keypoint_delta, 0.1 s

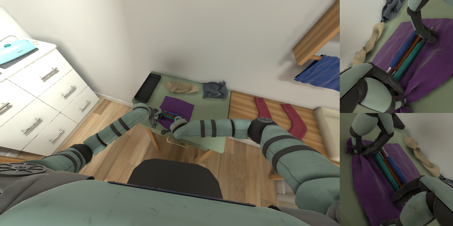R 36 622 286, -1 100 -3, 10 3 99, 37, tips 12 14 105, 18 64 105, 3 65 105. L -77 629 346, -1 100 -4, -57 -3 -82, 0, tips 13 -35 103, 18 -46 104, 3 -46 103. Base. Camera 1401, -1 85 52, 100 1 0

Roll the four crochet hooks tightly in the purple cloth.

R494500501503501504500501495t500500500i500499500m500500500 L500500500t501492497i499506498m500501500
